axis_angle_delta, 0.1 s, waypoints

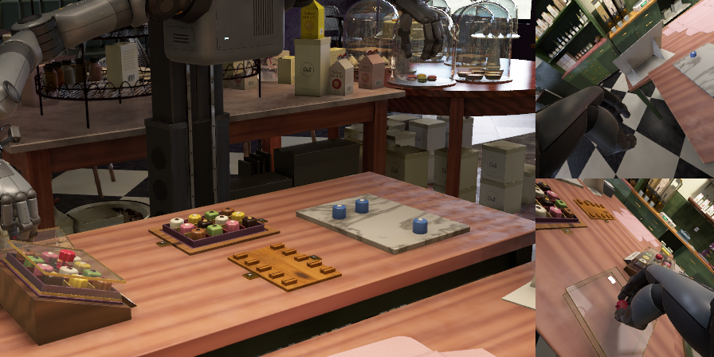R 302 -736 53, 0 0 -100, 100 6 0, 14, tips 17 30 124, 25 61 125, 6 61 125, -13 40 60. L 451 243 291, 0 0 -100, -100 0 0, 32, tips 17 -23 124, 26 -71 125, 6 -71 124, -15 -72 121. Camera 1509 -1359 506, -67 69 -27, 72 70 -1

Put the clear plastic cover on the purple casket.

right position: 0.0 0.0 1.3; rotation: 0.80 0.59 -0.02 0.4; gripper: 0.0; thumb: 0.1 1.3 -0.4; index: -0.1 -0.6 -0.2; middle: 0.0 -0.6 -0.2; ring: 0.0 0.0 -0.2
left position: 0.0 0.0 0.1; rotation: -0.22 -0.87 -0.44 0.1; thumb: 0.0 0.0 0.0; index: 0.0 0.0 0.0; middle: 0.0 0.0 0.0; ring: 0.0 0.0 0.0
